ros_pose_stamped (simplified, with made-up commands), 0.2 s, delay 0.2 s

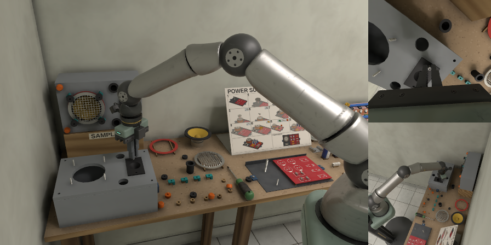R 687 -107 145, 0 0 -100, -29 -96 0, 7. Base. Camera 295 597 670, 26 -85 -45, -95 -31 4
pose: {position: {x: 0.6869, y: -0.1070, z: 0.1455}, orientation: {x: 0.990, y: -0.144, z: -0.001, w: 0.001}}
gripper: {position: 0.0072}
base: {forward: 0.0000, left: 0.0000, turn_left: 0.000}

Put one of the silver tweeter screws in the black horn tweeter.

pose: {position: {x: 0.6869, y: -0.1070, z: 0.1411}, orientation: {x: 0.990, y: -0.144, z: 0.000, w: 0.001}}
gripper: {position: 0.0000}
base: {forward: -0.0001, left: 0.0000, turn_left: 0.000}
